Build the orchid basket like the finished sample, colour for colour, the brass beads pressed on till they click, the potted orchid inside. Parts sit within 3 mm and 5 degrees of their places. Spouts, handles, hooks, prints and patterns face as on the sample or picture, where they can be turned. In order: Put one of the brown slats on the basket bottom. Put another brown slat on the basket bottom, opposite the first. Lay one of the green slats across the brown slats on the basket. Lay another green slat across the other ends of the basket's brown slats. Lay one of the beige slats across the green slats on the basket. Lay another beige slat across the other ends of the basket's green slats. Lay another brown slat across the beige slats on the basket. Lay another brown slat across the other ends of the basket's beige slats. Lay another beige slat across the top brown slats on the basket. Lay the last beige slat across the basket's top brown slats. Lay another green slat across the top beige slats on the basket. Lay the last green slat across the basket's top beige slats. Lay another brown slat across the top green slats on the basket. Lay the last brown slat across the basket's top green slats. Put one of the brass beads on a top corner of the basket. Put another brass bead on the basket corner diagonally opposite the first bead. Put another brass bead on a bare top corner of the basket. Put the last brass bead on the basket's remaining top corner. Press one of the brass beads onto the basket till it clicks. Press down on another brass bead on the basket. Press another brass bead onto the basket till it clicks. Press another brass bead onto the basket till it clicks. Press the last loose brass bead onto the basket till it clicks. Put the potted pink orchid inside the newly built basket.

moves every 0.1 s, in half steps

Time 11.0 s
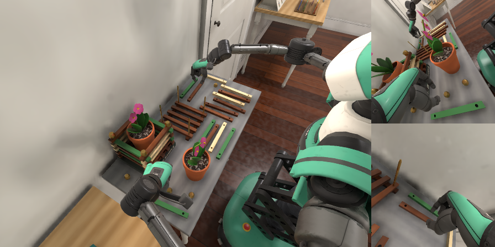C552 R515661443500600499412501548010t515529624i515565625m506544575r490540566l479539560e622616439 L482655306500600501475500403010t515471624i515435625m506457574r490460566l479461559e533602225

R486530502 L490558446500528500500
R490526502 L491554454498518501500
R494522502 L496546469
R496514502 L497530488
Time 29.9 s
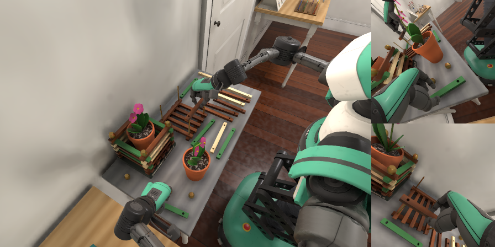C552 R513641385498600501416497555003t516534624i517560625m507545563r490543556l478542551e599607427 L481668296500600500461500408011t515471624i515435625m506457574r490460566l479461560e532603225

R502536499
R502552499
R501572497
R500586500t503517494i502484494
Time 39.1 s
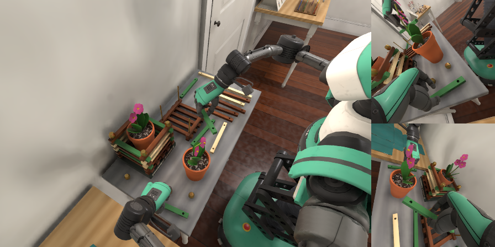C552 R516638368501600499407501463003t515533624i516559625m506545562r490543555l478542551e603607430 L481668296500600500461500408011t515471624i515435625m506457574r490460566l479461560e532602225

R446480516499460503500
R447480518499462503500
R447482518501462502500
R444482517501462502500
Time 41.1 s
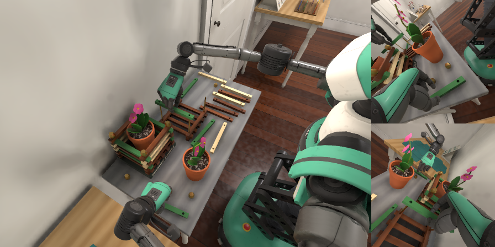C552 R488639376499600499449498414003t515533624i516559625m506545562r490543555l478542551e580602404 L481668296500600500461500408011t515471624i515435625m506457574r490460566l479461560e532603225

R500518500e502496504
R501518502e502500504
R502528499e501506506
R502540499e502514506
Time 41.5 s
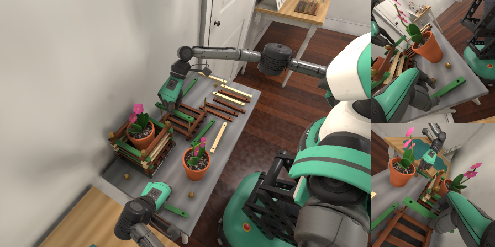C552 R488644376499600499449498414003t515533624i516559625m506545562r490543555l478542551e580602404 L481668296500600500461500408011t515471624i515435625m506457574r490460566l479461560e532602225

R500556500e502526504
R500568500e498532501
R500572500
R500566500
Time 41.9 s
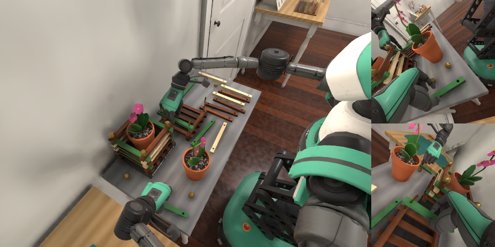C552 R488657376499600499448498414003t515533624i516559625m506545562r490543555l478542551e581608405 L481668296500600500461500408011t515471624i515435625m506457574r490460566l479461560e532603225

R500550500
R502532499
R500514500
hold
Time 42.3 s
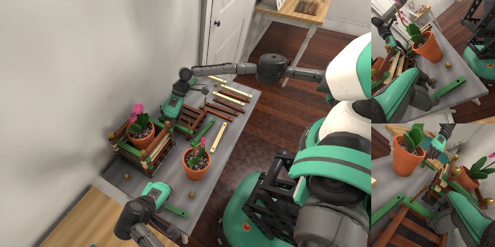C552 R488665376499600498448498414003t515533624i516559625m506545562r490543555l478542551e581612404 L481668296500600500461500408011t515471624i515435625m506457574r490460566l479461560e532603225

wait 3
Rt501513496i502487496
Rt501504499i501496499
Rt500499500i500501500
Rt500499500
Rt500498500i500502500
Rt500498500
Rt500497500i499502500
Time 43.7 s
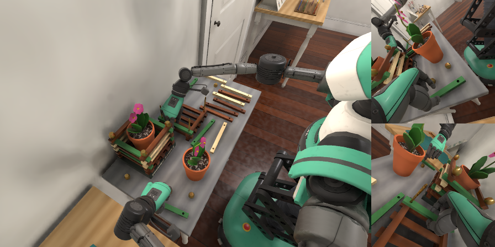C552 R488665376499600499448498414010t515529624i515565626m506544565r490542558l478540552e581612404 L481668296500600500461500408011t515471624i515435625m506457574r490460566l479461560e532603225

Rm500499507r500498507
R502496499m500501504l501498503
R502486499m500501504r500499505l501499503
R501472502r500500502
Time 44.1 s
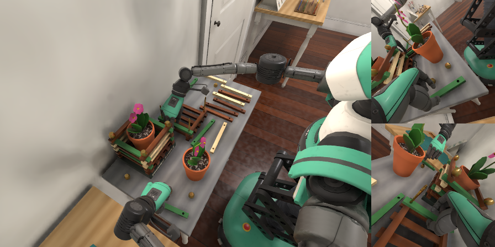C552 R488664376499600499448498414010t515529624i515565626m506544572r490540565l479538557e581612404 L481668296500600500461500408011t515471624i515435625m506457574r490460566l479461560e532603225

R503454507500504500500m500500502r500500501
R508440514500512500500m500500502l500500501
R517436530500522500500e532464554
R527442543500532500500l500500501
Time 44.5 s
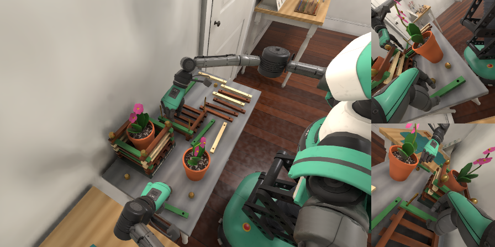C552 R489653379499600499441499419010t515529624i515565626m506543574r490540566l479538558e584607411 L480668296500600500461500408011t515471624i515435625m506457574r490460566l479461560e532603225

R534460555499538498500l500501501
R536476559499538498500
R537490560500538500500
R536496563500540500500e561480550
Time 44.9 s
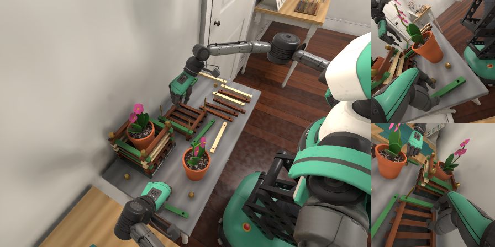C552 R495647390500600499424499435010t515529624i515565626m506543574r490540566l478539559e596602425 L481668296500600500461500408011t515471624i515435625m506457574r490460566l479461560e532603225

R533498566500540500500e557478541
R529498568499540498500e551482533
R525498568499540498500e541484526
R521500569499538498500e537486521
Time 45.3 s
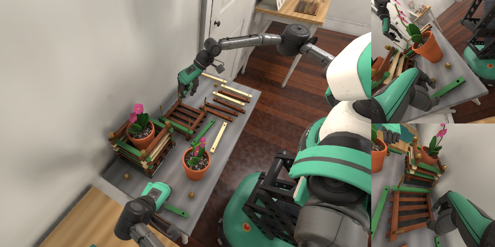C552 R502647406500600499407500464010t515529624i515565626m506543574r490540566l478539559e607598432 L481668296500600500461500408011t515471624i515435625m506457574r490460566l479461560e532603225

R515498570500538500500e530486515
R511500571502540499500e522486510
R507498573502540499500e518488507
R505500572500540500500e513490505
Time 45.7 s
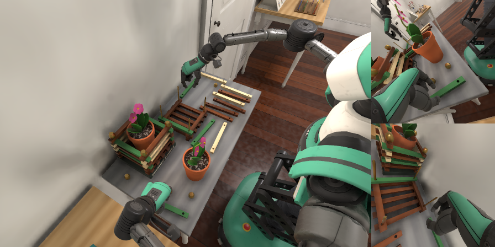C552 R504647419500600500401500488010t515529624i515565626m506543574r490540566l478539559e612596435 L481668296500600500461500408011t515471624i515435625m506457574r490460566l479461560e532603225

R501500574500540500500
R501504574500538500500
R500512572502538499500
R499520568502540499500
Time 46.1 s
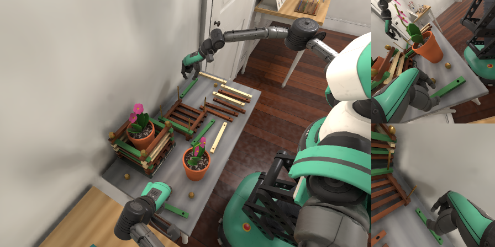C552 R504648435500600499401500517010t515529624i515565626m506543574r490540566l478539559e613595436 L481668296500600500461500408011t515471624i515435625m506457574r490460566l479461560e532602225

R497534560500540500500
R499550555500538500500
R498566542500530500500e482516493
R498574527500522500500
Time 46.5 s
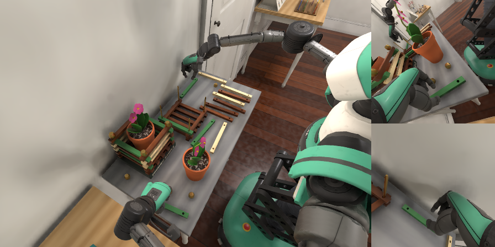C552 R503658448500600499411501545010t515529624i515565626m506543574r490540566l478539559e610597434 L481668296500600500461500408011t515471624i515435625m506457574r490460566l479461560e532603225

R499562513502514499500
R500544504
R501520502
R502506499
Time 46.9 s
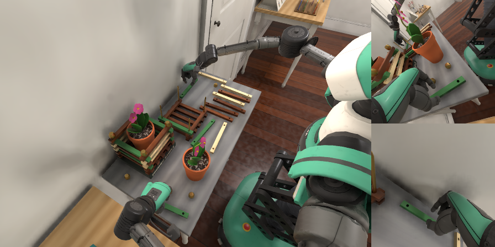C552 R503668450501600500414501551010t515529624i515565626m506543574r490540566l478539559e608601433 L481668296500600500461500408011t515471624i515435625m506457574r490460566l479461560e532603225

hold
hold
R500516500
R500530500
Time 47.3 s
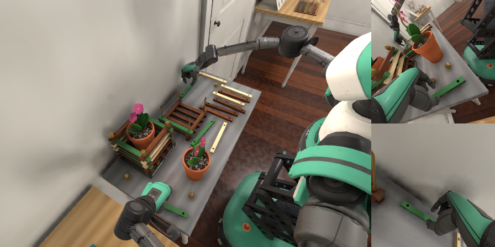C552 R503669450500600500414500551010t515529624i515565626m506543574r490540566l478539559e608602433 L481668296500600500461500408011t515471624i515435625m506457574r490460566l479461560e532603225

R502536499
R502528499
R502516499
hold
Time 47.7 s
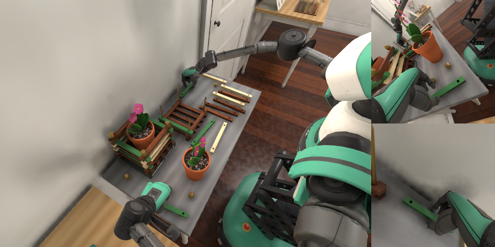C552 R504675450501600500414501551010t515529624i515565626m506543574r490540566l478539559e607605433 L481668296500600500461500408011t515471624i515435625m506457574r490460566l479461560e532603225

hold
Rt500501501i501497500
Rt500504501i501494500
Rt500504500
Rt500506500i500494500
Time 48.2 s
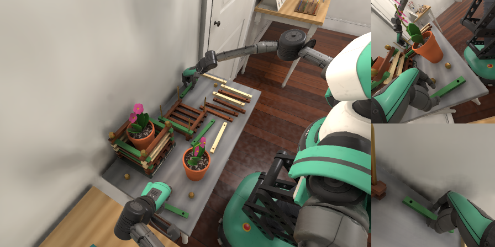C552 R504675450501600500414501551006t515531625i516561626m506543574r490540566l478539559e607605433 L481668296500600500461500408011t515471624i515435625m506457574r490460566l479461560e532603225

Rt500503500i500498500
R500500500t501507498i501493498m500500499
Rt501514495i502486494m500500497r500500497l501500497
Rt502519493i503481492
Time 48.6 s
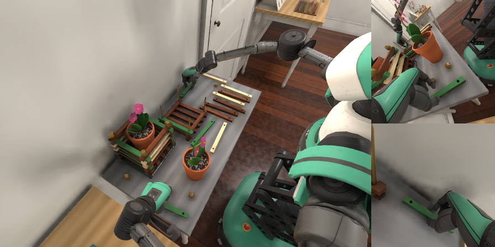C552 R504676450501600500414501551003t515533624i516559625m506543573r490540564l479539558e607605433 L481668296500600500461500408011t515471624i515435625m506457574r490460566l479461560e532603225

Rm500500497r500500497
Rt502519493m500500497r500500497l501501498
R500496500m500500497l501501498
R500486500m500500497r500500497l500500498
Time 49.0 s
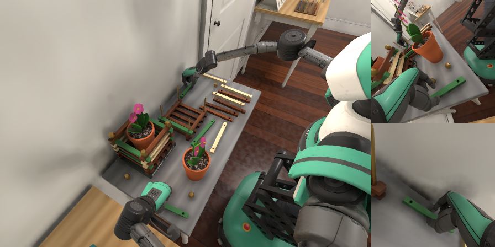C552 R504675450501600500414501551002t515533624i516559625m507544570r490540561l479540555e607605433 L481668296500600500461500408011t515471624i515435625m506457574r490460566l479461560e532603225

R499472498500498500500m500500497r500500497l500500498
R501456487500492500500e509476505
R502448473500486500500m500500497r500501498l500501498e513470505
R501450467500476500500
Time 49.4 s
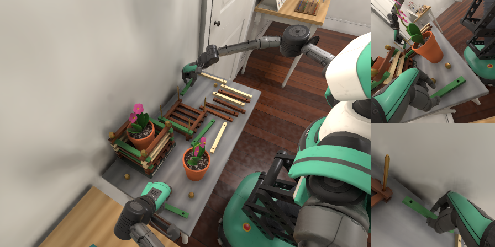C552 R504666446501600500410500544003t515533624i516559625m507544566r490540558l479540553e609601434 L480667296500600500461500408011t515471624i515435625m506457574r490460566l479461560e532603225

R501458467500468500500m500500497r500501498l500501498
R502466469498464501500
R501466471498462501500
R502468469500462500500m500501498r499502499l500501499
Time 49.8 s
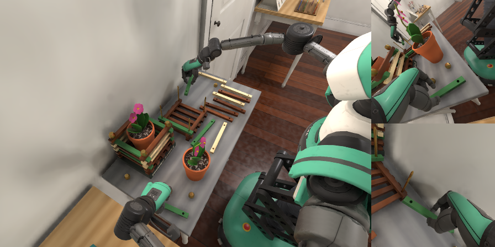C552 R504660440500600500403500523003t515533624i516559625m507544564r491541557l478541551e612599435 L481668296500600500461500408011t515471624i515435625m506457574r490460566l479461560e532602225

R501468467500462500500
R502468469500462500500
R500468470500462500500
R502470469500464500500
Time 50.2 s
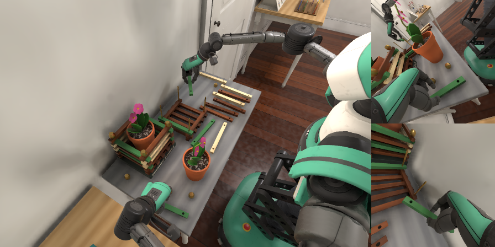C552 R504653434500600500400500495003t515534624i516559625m507545562r490543556l478542551e612600436 L481668296500600500461500408011t515471624i515435625m506457574r490460566l479461560e532602225

R501470467498464501500e495498498
R502470469498462501500e489496496
R500468470500462500500
R500468470500462500500
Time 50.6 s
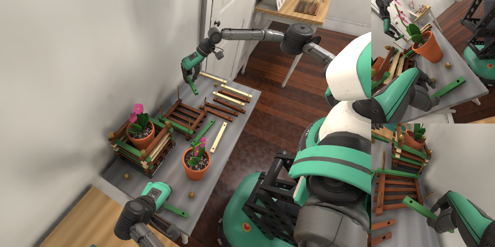C552 R504647427500600500405500468003t515534624i516559625m507545562r490543556l478542550e611599435 L481668296500600500461500408011t515471624i515435625m506457574r490460566l479461560e532602225

R501470467500462500500
R501470467500462500500
R501470467500464500500
R501470467500464500500
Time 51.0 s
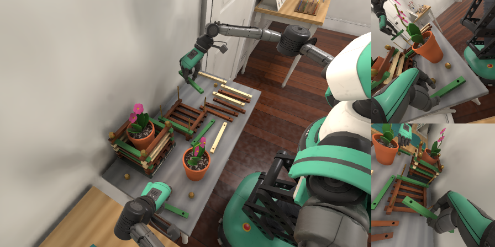C552 R505640419499600499419499441003t515534624i516559625m507545562r490543556l478542550e606599432 L481668296500600500461500408011t515471624i515435625m506457574r490460566l479461560e532602225

R501470467499462498500
R500472465499462498500
R501476462500464500500
R502486460500468500500
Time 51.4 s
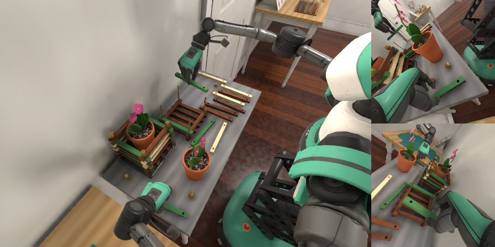C552 R505635413500600499436499424003t515534624i516559625m507545562r490543556l478542550e600599428 L481668296500600500461500408011t515471624i515435625m506457574r490460566l479461560e532602225

R502496460500472500500e480494484
R501512471500482500500
R500520485500490500500
R499518494
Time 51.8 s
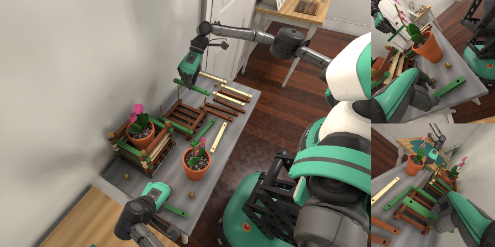C552 R505636407500600499447499415003t515534624i516559625m507545562r490543556l478542550e598599426 L481668296500600500461500408011t515471624i515435625m506457574r490460566l479461560e532603225

hold
R500500500
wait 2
R503506501500498500500
R503510501
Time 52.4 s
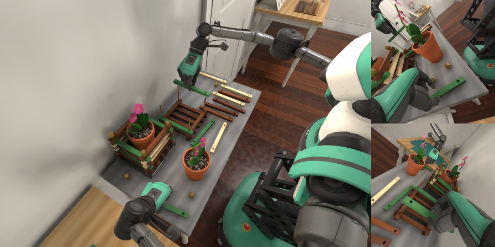C552 R505638406500600499448499414003t515534624i516559625m507545562r490543556l478542550e597600426 L481668296500600500461500408011t515471624i515435625m506457574r490460566l479461560e532603225

R502514499500498500500
R499516498
R500518500
R500520500
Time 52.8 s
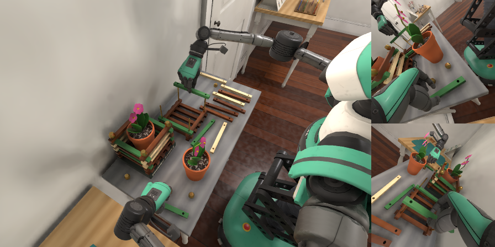C552 R505641406500600499449499414003t515534624i516559625m507545562r490543556l478542550e597602426 L481668296500600500461500408011t515471624i515435625m506457574r490460566l479461560e532603225

R502528499
R502540499
R500556500
R500568500e503526501
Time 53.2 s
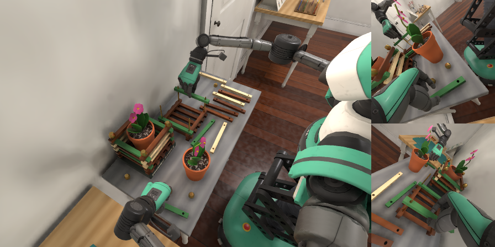C552 R505648406500600499449499414003t515533624i516559625m507545562r490543556l478542550e598606426 L481668296500600500461500408011t515471624i515435625m506457574r490460566l479461560e532603225

R500572500
R500564500
R500550500
R502530499501500502500
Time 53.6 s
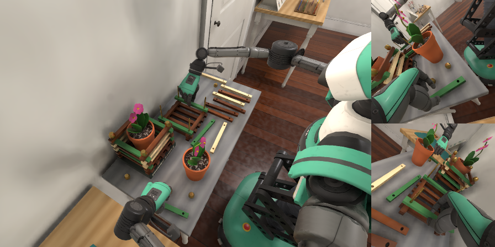C552 R505663406500600499449499414003t515533624i516559625m507545562r490543556l478542550e598612426 L481668296500600500461500408011t515471624i515435625m506457574r490460566l479461560e532603225

R502514499
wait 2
Rt501514496i503486495
Rt500505499i501495499
Rt500499500i500501500
R500500500t500499500i499501500
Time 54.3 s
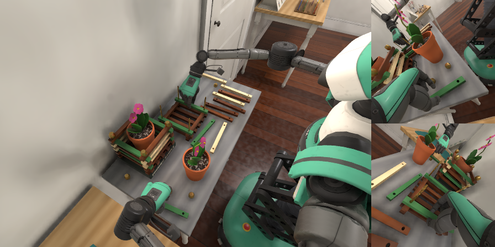C552 R506665406499600499449499414005t515532624i516560626m507545562r490543556l478542550e598612426 L481668296500600500461500408011t515471624i515435625m506457574r490460566l479461560e532603225

Rt500498500i499502500
Rt500498500i499502500
Rt500497500i500503500
Rm500500501r500500501l500500501
Ri500503500m500499505r500500503l500498504
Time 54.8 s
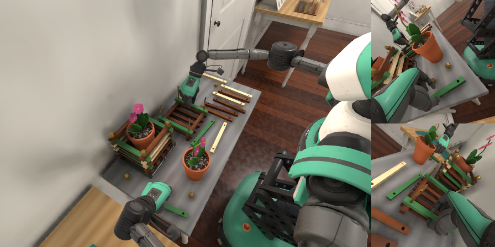C552 R505665406499600499449499414010t515528624i515563626m507545563r490542556l478542551e598612426 L481668296500600500461500408011t515471624i515435625m506457574r490460566l479461560e532603225

Rm500497506r500499504l501497504
Rm500500506r500498507l500499503
Rm500500503r500499504l501498503
R500496500m500500502r500501503l501498503
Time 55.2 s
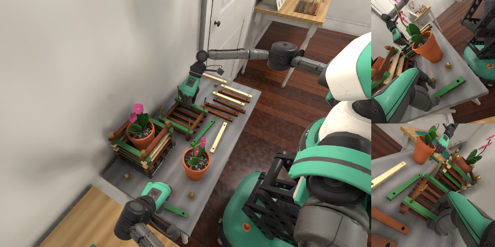C552 R505665406499600499449499414011t515528624i515565626m507543569r490541563l478539556e598612426 L481668296500600500461500408011t515471624i515435625m506457574r490460566l479461560e532603225

R501486502m499500502r500500502l501499503
R505476502r500499503
R524468511m500500502
R546468526m500500502l500500501e545482535
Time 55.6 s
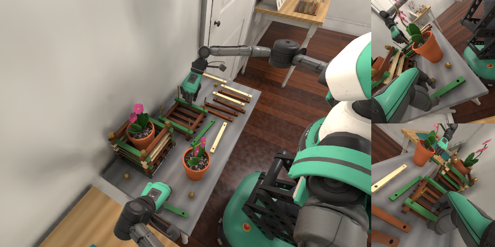C552 R509660408499600499449499414011t515528624i515566626m506543571r490540566l479539558e600611428 L480668296500600500461500408011t515471624i515435625m506457574r490460566l479461560e532603225

R569478540m500500502l500500501e567486545
R586492548m500500502e583496547
R594504551499500498500m500500502l500501501e590504542
R596510551m500501502e591504535
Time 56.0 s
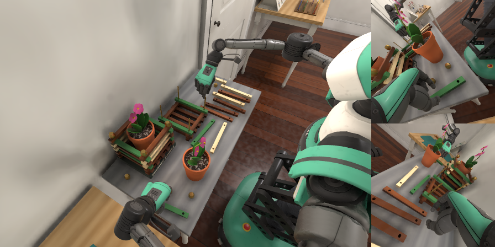C552 R523658417499600500449499414011t515528624i515566626m506543573r490540566l478539559e617609438 L481668296500600500461500408011t515471624i515435625m506457574r490460566l479461560e532603225

R596512551e592504528
R594512551499502498500e589504521
R594512551e589502514
R594514551e582500508
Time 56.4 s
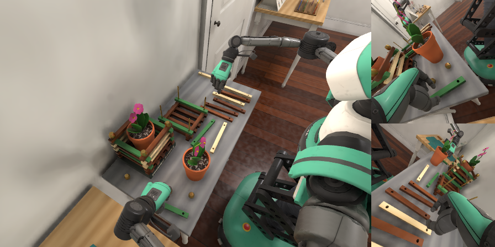C552 R543661428499600499448499415011t515528624i515566626m506544575r490540566l478539560e636610443 L481668296500600500461500408011t515471624i515435625m506457574r490460566l479461560e532602225

R594514551
R591514550499500498500
R580516544
R565516535
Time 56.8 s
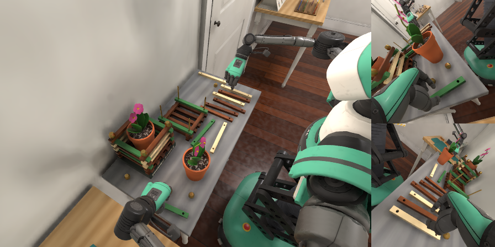C552 R561664439500600499448499415011t515528624i515566626m506544575r490540566l478539560e652610443 L481668296500600500461500408011t515471624i515435625m506457574r490460566l479461560e532602225

R540520522
R517522510
hold
R500504500
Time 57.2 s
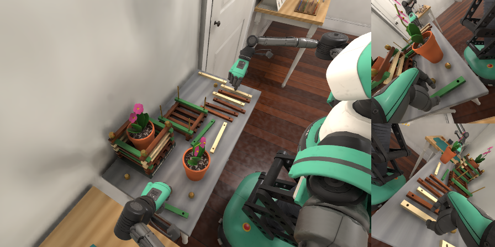C552 R567668442500600499448499415011t515528624i515566626m506544575r490540566l478539560e656611443 L481668296500600500461500408011t515471624i515435625m506457574r490460566l479461560e532602225

hold
R500500500
R500502500
R500514500
R500528500
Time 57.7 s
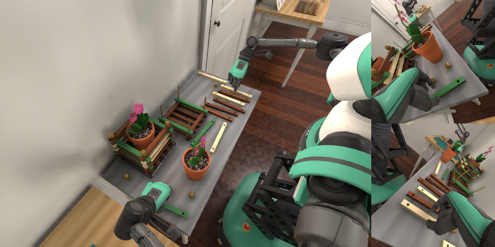C552 R567669442500600499448499415011t515528624i515566626m506544575r490540566l478539560e656611443 L481668296500600500461500408011t515471624i515435625m506457574r490460566l479461560e532602225

R500534500
R502528499
R502516499
hold
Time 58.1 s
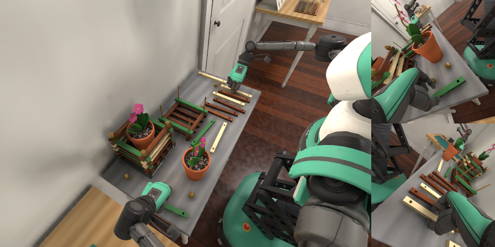C552 R567675442500600499448499415011t515528624i515566626m506544575r490540566l478539560e655613442 L481668296500600500461500408011t515471624i515435625m506457574r490460566l479461560e532602225

R500500500
hold
Rt500503500i500497500
Rt500505500i500494500
Rt500505500
Rt500505500i501494500
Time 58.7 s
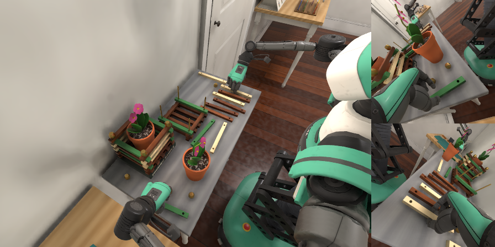C552 R567675442500600499448499415006t515532625i515561626m506544575r490540566l478539560e655613442 L481668296500600500461500408011t515471624i515435625m506457574r490460566l479461560e532602225

Rt500501500i500498500
Rt501507497i502491497m500500499r500500499l501500499
Rt501514495i502485494m500500497r500500497l501500497
Rt502519493i503482492
